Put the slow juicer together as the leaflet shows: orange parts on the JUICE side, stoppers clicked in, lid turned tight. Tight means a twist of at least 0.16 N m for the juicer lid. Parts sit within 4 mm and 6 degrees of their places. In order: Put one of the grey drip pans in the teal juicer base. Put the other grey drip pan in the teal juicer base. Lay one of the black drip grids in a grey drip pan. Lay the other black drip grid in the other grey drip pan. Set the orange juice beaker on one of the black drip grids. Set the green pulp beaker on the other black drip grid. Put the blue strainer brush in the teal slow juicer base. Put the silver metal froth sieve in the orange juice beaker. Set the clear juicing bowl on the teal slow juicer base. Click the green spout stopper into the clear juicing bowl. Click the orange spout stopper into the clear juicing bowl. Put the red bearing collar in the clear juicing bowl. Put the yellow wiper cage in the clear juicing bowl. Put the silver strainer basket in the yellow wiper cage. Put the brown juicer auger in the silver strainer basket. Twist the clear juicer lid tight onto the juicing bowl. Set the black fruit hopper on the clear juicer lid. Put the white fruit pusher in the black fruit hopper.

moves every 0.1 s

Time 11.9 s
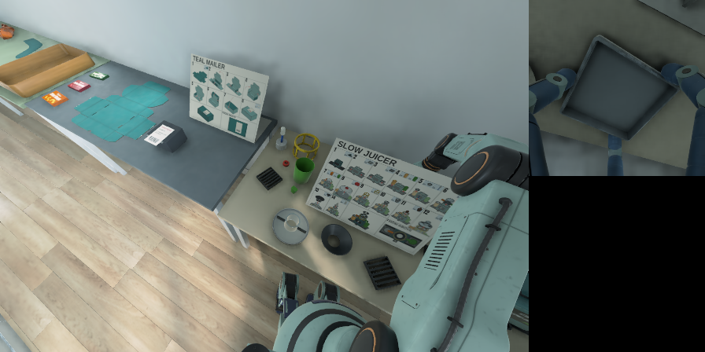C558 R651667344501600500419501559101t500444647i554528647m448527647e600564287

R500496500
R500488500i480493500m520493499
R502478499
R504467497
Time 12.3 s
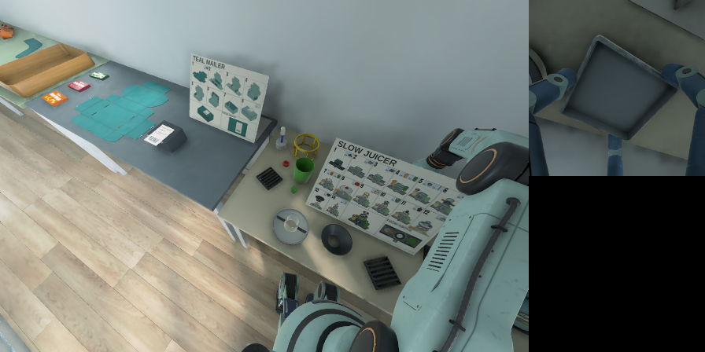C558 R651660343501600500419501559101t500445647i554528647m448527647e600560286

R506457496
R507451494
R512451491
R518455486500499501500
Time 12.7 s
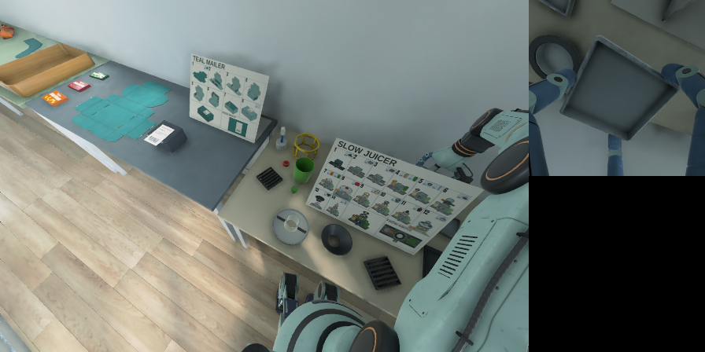C558 R656639340501600500419501558101t500445647i554528647m448527647e599551281

R525461479
R530467474500499500500
R533472470
R533475468499498500500
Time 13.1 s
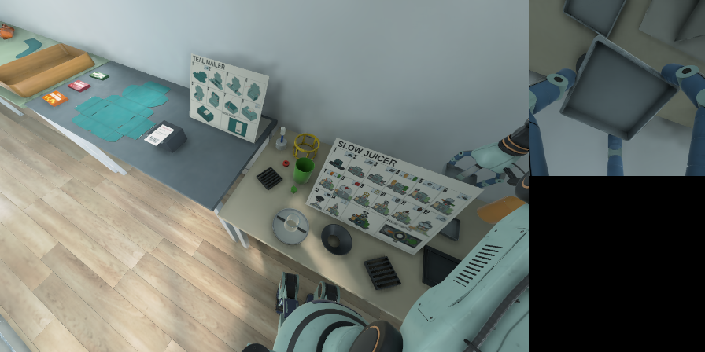C558 R669625328500600500418500557101t500445647i554528647m448527647e603547274

R533479466
R534486463500499500500
R533493461500498500500
R532497458
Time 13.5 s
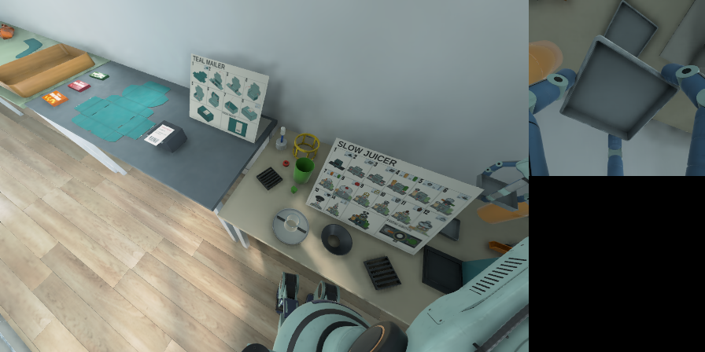C558 R683620311500600500416500555101t500445647i554528647m448527647e610547266

R531498457500499500500i479494499m520494499
R529498457500499500500
R528498455499498500500
R526498454
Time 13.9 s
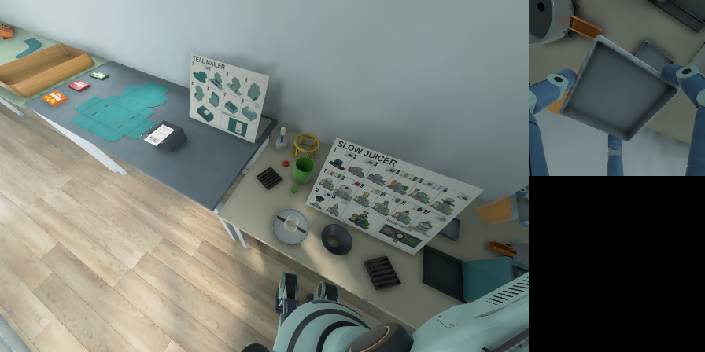C558 R696619292500600500415500553101t500445647i554528647m448527647e617548258

R524498453500499500500
R523498453500498499500
R522498452
R520498452500499500500
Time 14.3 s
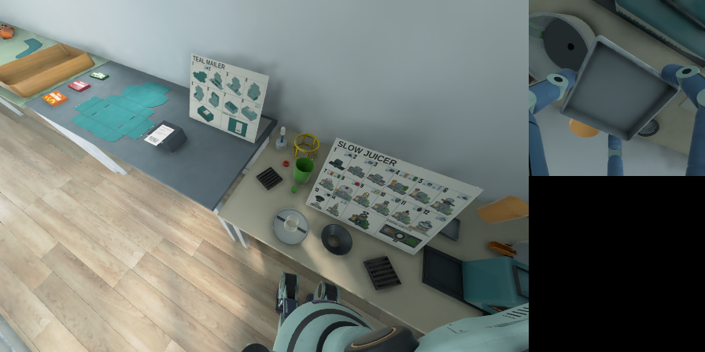C558 R706618271501600500414500551101t500445647i554528647m448527647e622549248

R518498450500498500500
R516498449m521494499
R514498450499499500500
R513500449499498500500
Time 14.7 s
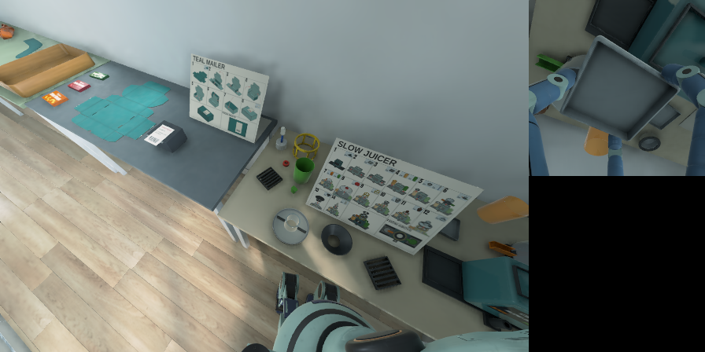C558 R713617249500600500413500549101t500445647i554528647m448527647e626550238

R511504449
R509509450500499500500
R506522462500499500500m521495499
R503538479
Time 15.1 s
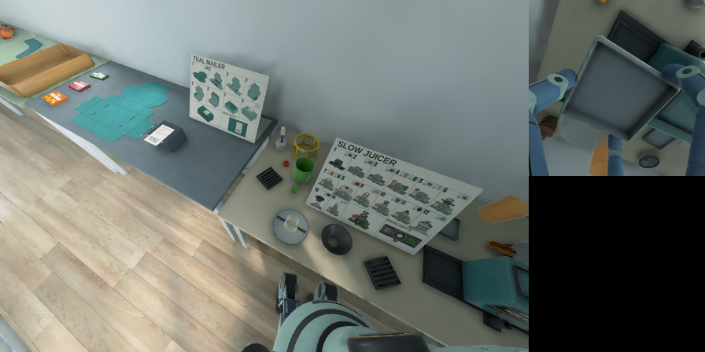C558 R716625230500600500412500547101t500445647i554528647m448527647e630553228

R501548493
R500552498
R500550499
R500546500i478494500
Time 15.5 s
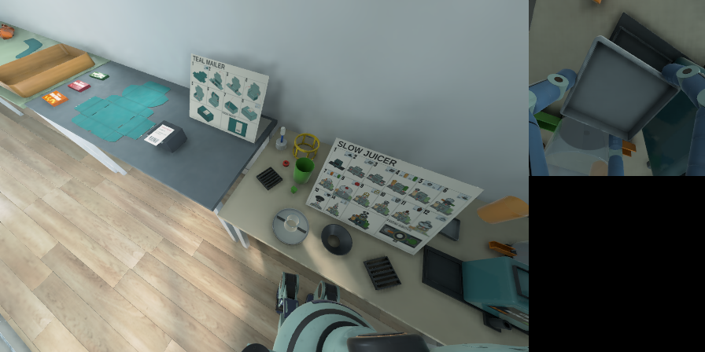C558 R716647229500600500412500547101t500445647i554529647m448528647e633560228

R499538501
R499527500
R500515500t500506500
hold
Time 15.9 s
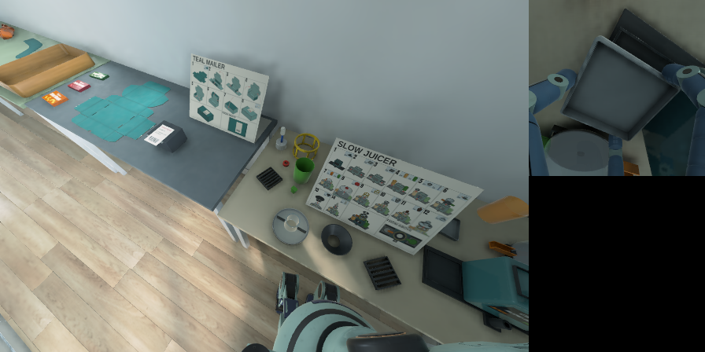C558 R716657229500600500412500547101t500445647i554529647m448528647e635565228

R500501500
hold
Ri478495499
R497502500500499500500
R491505500
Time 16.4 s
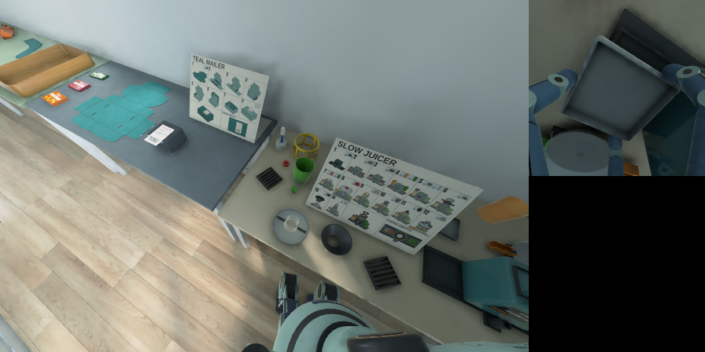C558 R716658229500600500412500547101t500445647i554529647m448528647e635565228

R487509500500499500500
R488511500
R492509500
R496504500
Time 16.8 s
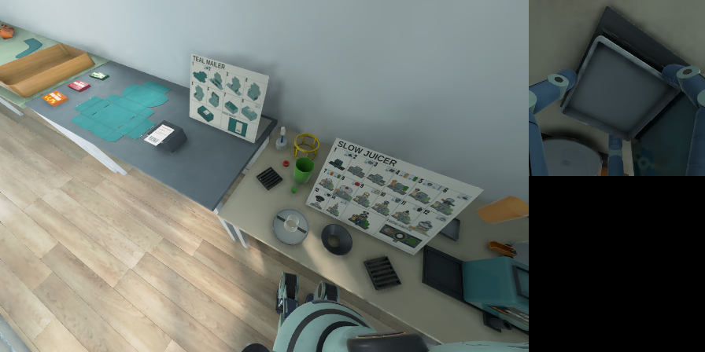C558 R711662229500600500411500546101t500445647i554529647m448528647e633561229

Rm521495499
hold
hold
R500503500
R499506500500499500500
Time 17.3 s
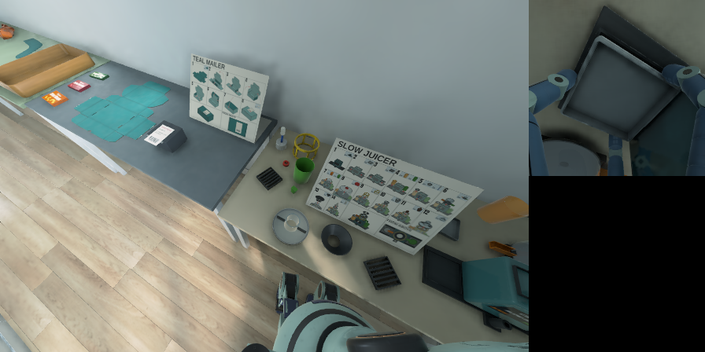C558 R711663229500600500411500546101t500445647i554529647m448528647e633561229

R499508500
R499507500
R500504500
hold
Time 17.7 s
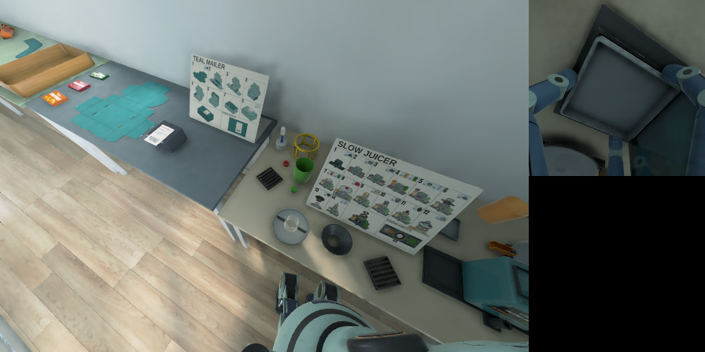C558 R711665229501600500411500545101t500445647i554529647m448528647e634562229

hold
Rt500504500i485495500m515495500
Rt500501500i495499500m505499500
Rt500499500i501501500m499501500
Rt500497500i502502500m497502500
Rt500495500i504502500m496502500
Rt500489500i505504500m495504500
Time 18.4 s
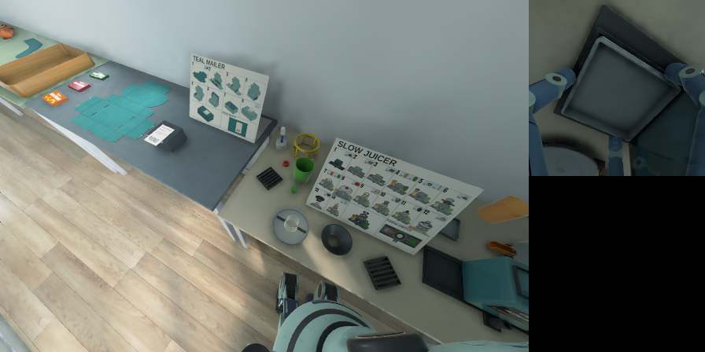C558 R711665229501600500411500545108t500442647i557531647m444530647e634563229

Ri505505500m495505500
Ri501502500
Ri498500500m500501500
Rm502500500
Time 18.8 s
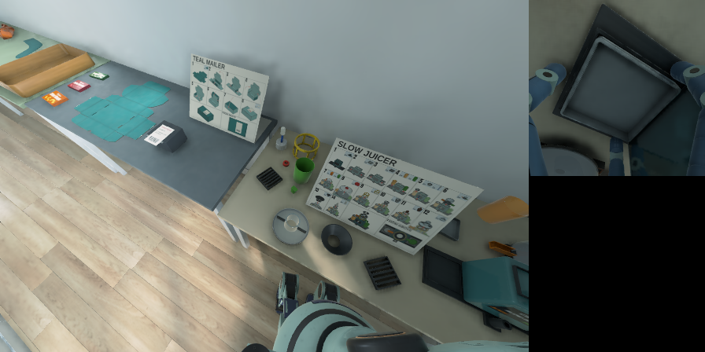C558 R710665229500600500411500545120t500433647i559534647m440534647e634563229

R500499500
R500492500
R500484500
R500481500
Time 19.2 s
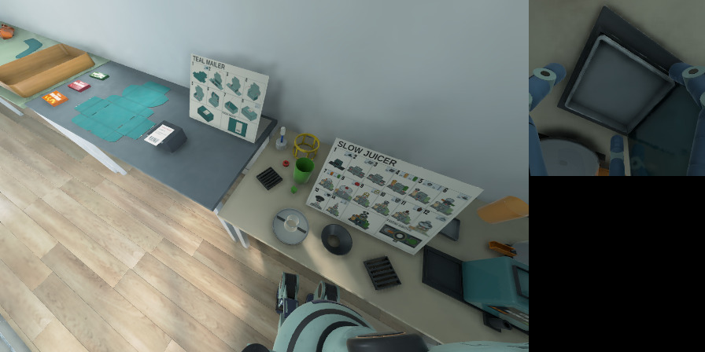C558 R710661229500600500411501545119t500433647i559534647m442534647e633561229

R500482500
R500489500
hold
hold
hold
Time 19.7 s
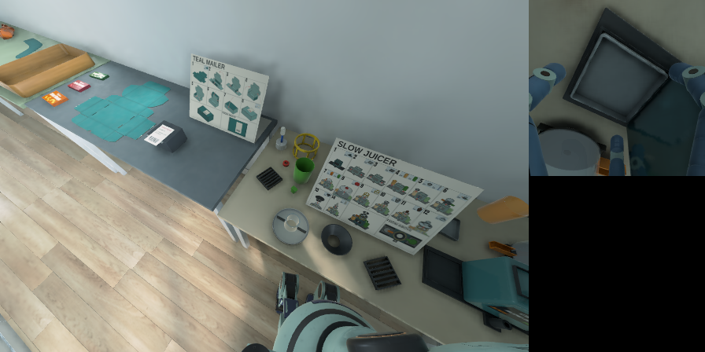C558 R710657229500600500411500545119t500433647i559534647m442534647e632558229

R500492500t500495500i504502500m496502500
R501482500
R501473500
R500469499
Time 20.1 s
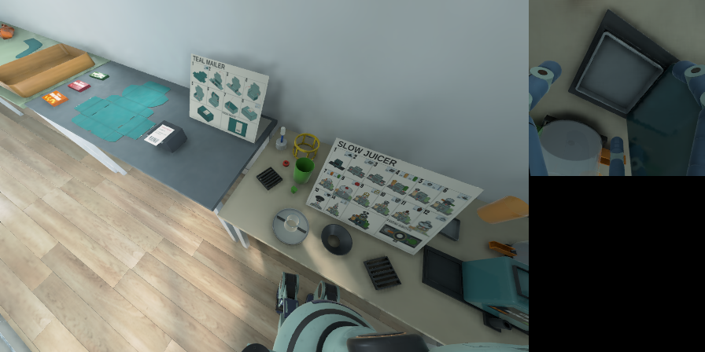C558 R711650229501600500411501545127t500428647i562536647m438536647e630555229

R500466499
R500466500
R500465501
R500463503500503501500
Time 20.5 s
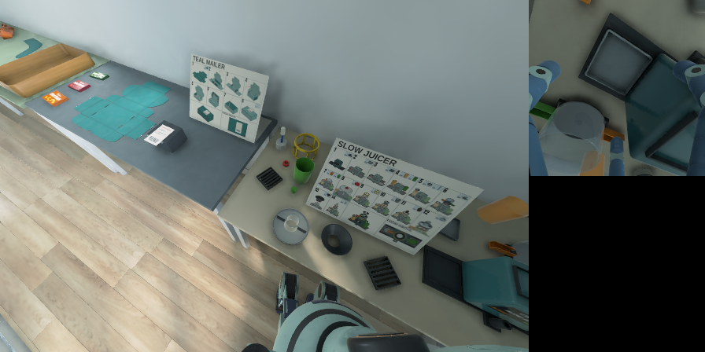C558 R710635229501600500411501545128t500428647i562536647m438536647e627548229

R498461512500514501500
R496460523500525500500
R493466531499533500500
R492475533500537500500
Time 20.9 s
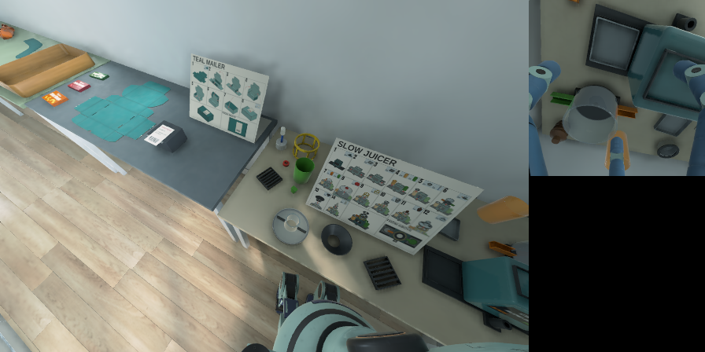C558 R709618237500600499431501572128t500428647i562536647m438536647e623543232

R491485534500539500500
R490494533500539500500
R489503533500539500500
R488509533500539500500
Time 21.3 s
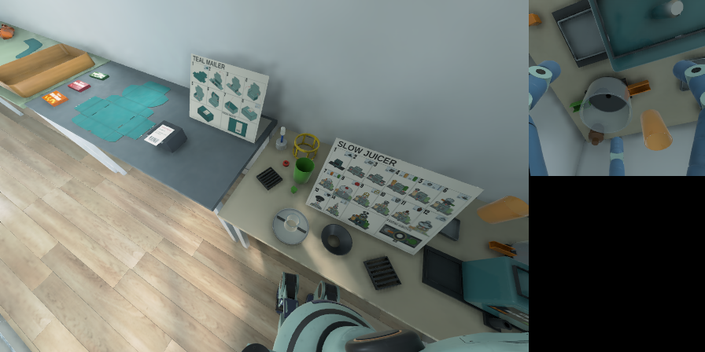C558 R704615252500600499483501599128t500428647i562536647m438536647e620541239

R487512532500538500500
R487513531500538499500
R486513531501539499500
R485512532501539499500
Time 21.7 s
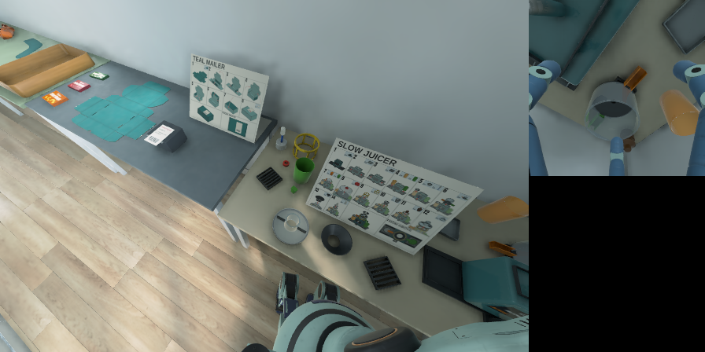C558 R698620266500600499541500591128t500428647i562536647m438536647e616539246

R484512531500539500500
R484514530500539500500
R484518529501538500500
R482523529501539500500
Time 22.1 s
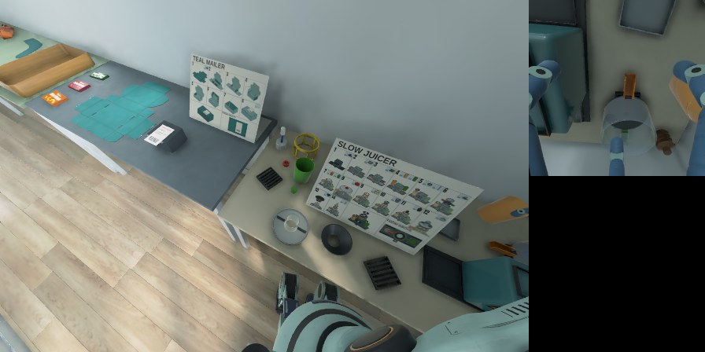C558 R691627280500600500585500553128t500428647i562536647m438536647e613540252

R482530528500539499500
R481535528500538499500
R480538528500539500500
R480537526501538500500
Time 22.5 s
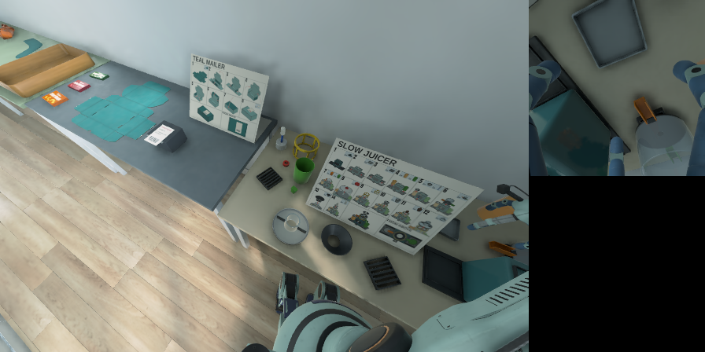C558 R683642292500600499600500496128t500428647i562536647m438536647e612543260

R481535524501536499500
R482532521500532500500
R486525517500525500500
R491517511500517500500
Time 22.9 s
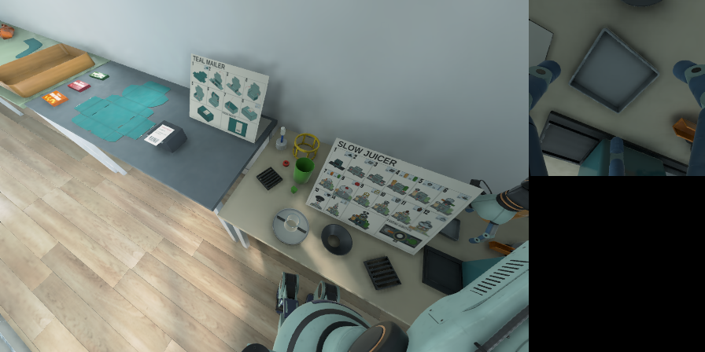C558 R676656301499600499587500451128t500428647i562536647m438536647e611548266

R496507505501508499500
R498502501
R500500500500500500500
hold
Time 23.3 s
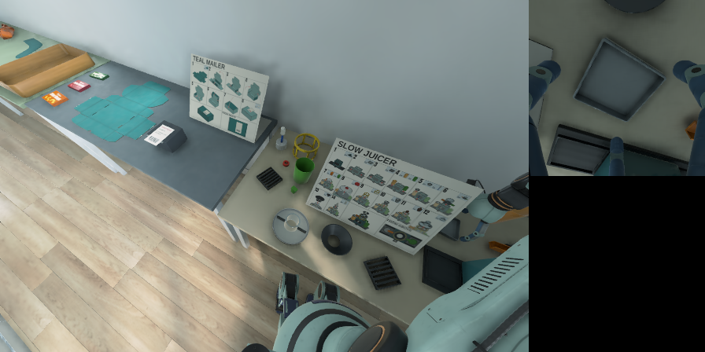C558 R675657303500600500583500444128t500428647i562536647m438536647e611549267

R500500500
hold
R499505499501501500500
R499511498
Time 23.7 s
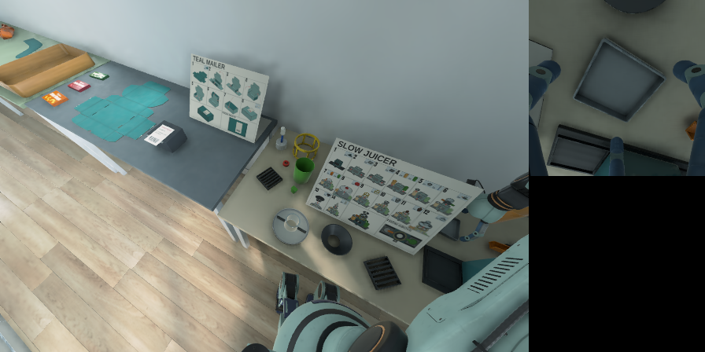C558 R674658303500600500583500444128t500428647i562536647m438536647e611549267

R500515498
R499517499
R499515500
R499512500
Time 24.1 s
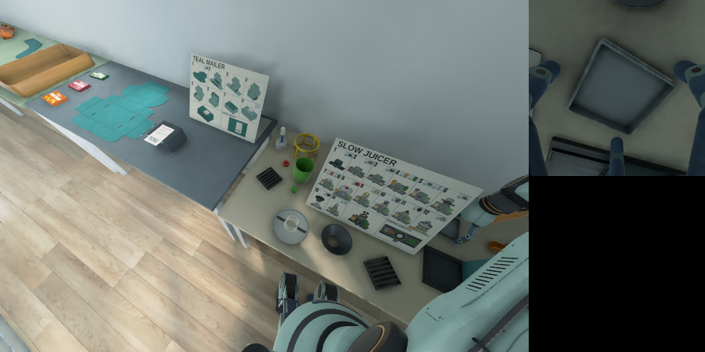C558 R674665302500600500583500444128t500428647i562536647m438536647e613552268

R500507500
hold
hold
hold
Rt500513500i490494500m510494500
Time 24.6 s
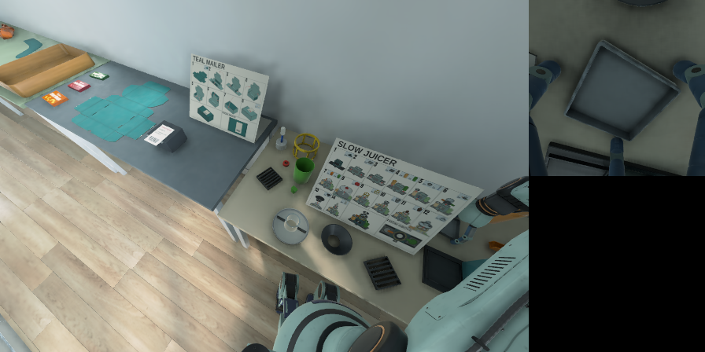C558 R674667302500600500583500444128t500428647i562536647m438536647e613554268

hold
Ri490494500m510494500
Rt500504499i500501500m503498500
Rt500503500i501502500m499501500
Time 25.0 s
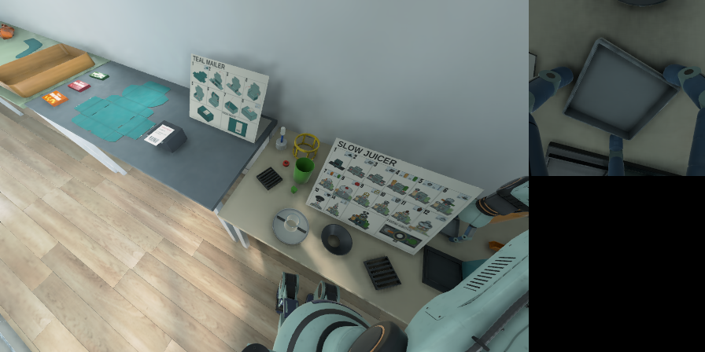C558 R674667302500600500583500444107t500441647i555530647m446530647e613553268

Rt500504500m499502500
Rt500495500i497499500m503499500
Rt500499501i491495501m510495501
Rt500505500i484491500m517491500
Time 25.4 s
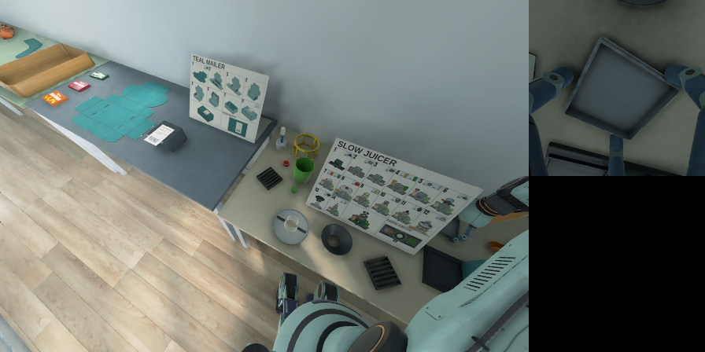C558 R674667302500600500583500444107t500440647i555531647m446530647e613553268

Rt500511500i480489500m520489499
Rt500509500
hold
R500496499m520494500
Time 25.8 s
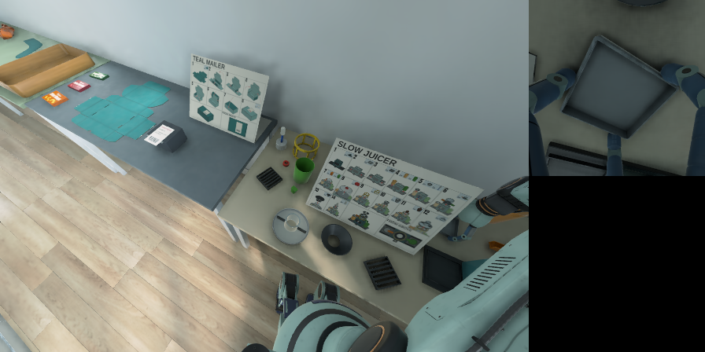C558 R674667302500600500583500444101t500444647i554527647m447526647e613553268

R501488499
R503476497i480493500
R505464492
R507455488500499500500
